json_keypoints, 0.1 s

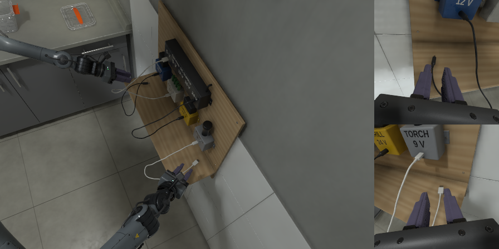R 585 -265 95, 77 44 -46, 50 -87 0, 29. L 553 280 64, 84 -27 -46, -30 -95 1, 23. Base. Camera 341 -545 1055, 31 41 -86, 89 -45 10
{"right": {"points": [492.8, -318.4, 150.5, 572.9, -244.0, 95.2, 597.3, -286.4, 95.3]}, "left": {"points": [451.5, 312.7, 119.4, 546.5, 259.9, 64.1, 559.3, 300.7, 63.7]}, "base": [0.0, 0.0, 0.000]}

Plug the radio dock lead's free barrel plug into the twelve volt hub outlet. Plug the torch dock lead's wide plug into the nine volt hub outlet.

{"right": {"points": [505.6, -324.6, 117.5, 582.3, -246.8, 62.2, 608.6, -288.0, 62.3]}, "left": {"points": [453.5, 314.8, 111.4, 547.6, 261.6, 55.1, 560.8, 302.3, 54.9]}}
